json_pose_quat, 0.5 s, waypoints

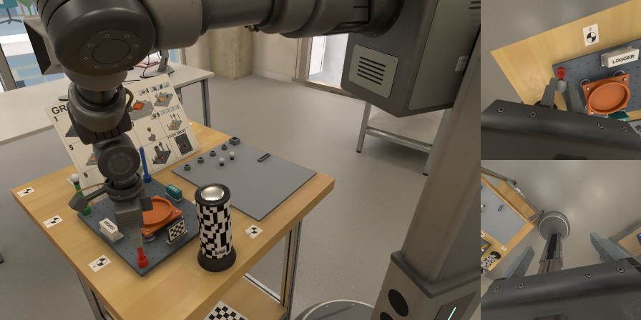R 330 -201 489, 0 0 -100, 0 -100 0, 110. L 115 649 100, 0 0 -100, 100 -2 0, 20. Base. Camera -428 604 601, 80 -28 -53, -34 -94 -1
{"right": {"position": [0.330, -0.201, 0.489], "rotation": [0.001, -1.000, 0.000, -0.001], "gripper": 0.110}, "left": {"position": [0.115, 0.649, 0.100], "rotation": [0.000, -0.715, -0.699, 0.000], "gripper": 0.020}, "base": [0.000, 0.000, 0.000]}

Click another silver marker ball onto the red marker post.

{"right": {"position": [0.330, -0.202, 0.489]}, "left": {"position": [0.116, 0.649, 0.091], "rotation": [0.000, -0.717, -0.697, -0.001], "gripper": 0.001}, "base": [0.000, 0.000, -0.001]}
